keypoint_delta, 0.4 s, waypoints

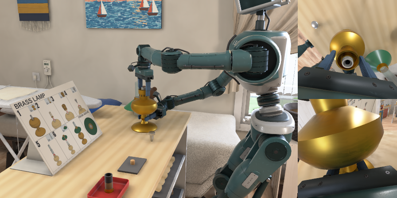R -29 508 1433, -68 17 -71, -72 0 69, 38. L -25 369 1437, 0 100 1, -50 -1 87, 67. Base. Camera 566, 0 27 96, 100 0 0

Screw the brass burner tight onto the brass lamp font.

R500500500493500507507500493 L500500500507500487493500513 B500500500
